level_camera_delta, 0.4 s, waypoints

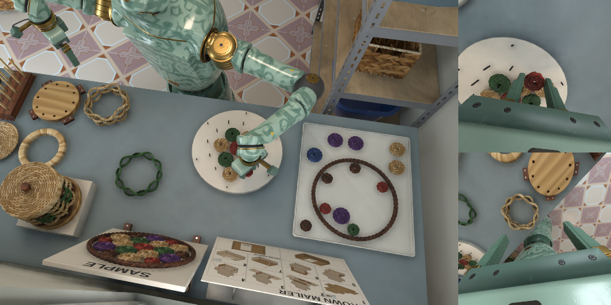R -550 860 741, 0 100 -1, -69 0 73, 110. L 51 1058 394, 0 100 0, -75 0 -66, 39. Base. Camera 1140, -1 92 40, 100 1 0

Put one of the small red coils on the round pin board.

R500500500500500500500 L497512502500499500492 B500500500
